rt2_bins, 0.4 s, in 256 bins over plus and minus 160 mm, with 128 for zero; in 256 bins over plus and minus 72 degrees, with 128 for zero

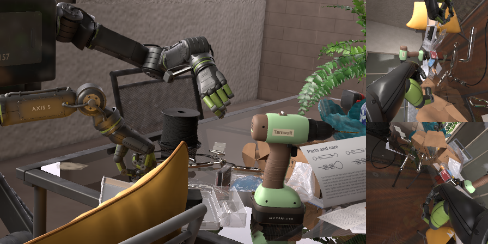R 554 -25 3, 4 3 -100, 67 74 5, 0, tips 18 37 106, 20 54 108, 7 45 63, -10 42 56, -22 42 51. L 610 249 119, 56 24 -80, -46 88 -6, 13, tips 17 -27 106, 17 -67 107, 7 -43 74, -10 -40 66, -21 -40 59. Camera 1435 -1062 481, -57 78 -24, 80 60 7

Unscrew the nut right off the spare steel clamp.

0 128 130 128 128 128 195 255 128 128 128 128 128 128 128 128 128 128 128 128 128 128 128 128 128 128 128 128 128 219 128 128 128 128 128 128 128 128 128 128 128 128 128 128 128
